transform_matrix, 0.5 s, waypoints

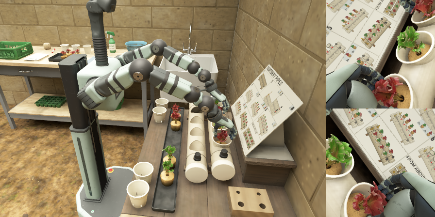R 679 -228 182, 1 4 -100, 99 13 2, 56, tips 12 4 104, 17 73 106, 3 72 105, -11 72 103. L 675 4 179, 1 -3 -100, -92 38 -2, 55, tips 12 -6 105, 18 -74 106, 3 -73 105, -11 -73 102. Base. Camera 507 -1084 796, -11 86 -50, 99 12 0
right matrix: -0.131 0.991 0.012 0.679 0.991 0.131 0.039 -0.228 0.037 0.017 -0.999 0.182; gripper: 0.056; thumb: 0.012 0.004 0.104; index: 0.017 0.073 0.106; middle: 0.003 0.072 0.105; ring: -0.011 0.072 0.103
left matrix: -0.383 -0.924 0.013 0.675 -0.924 0.383 -0.028 0.004 0.021 -0.023 -1.000 0.179; gripper: 0.055; thumb: 0.012 -0.006 0.105; index: 0.018 -0.074 0.106; middle: 0.003 -0.073 0.105; ring: -0.011 -0.073 0.102
base: 0.000 0.000 0.000

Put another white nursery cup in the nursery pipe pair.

right matrix: -0.131 0.991 0.011 0.679 0.991 0.131 0.038 -0.229 0.037 0.016 -0.999 0.241; gripper: 0.070; thumb: 0.012 -0.002 0.104; index: 0.018 0.080 0.106; middle: 0.003 0.080 0.105; ring: -0.011 0.081 0.103
left matrix: -0.383 -0.924 0.012 0.674 -0.924 0.382 -0.028 0.005 0.021 -0.022 -1.000 0.241; gripper: 0.070; thumb: 0.012 0.002 0.104; index: 0.018 -0.081 0.106; middle: 0.003 -0.080 0.105; ring: -0.010 -0.081 0.102
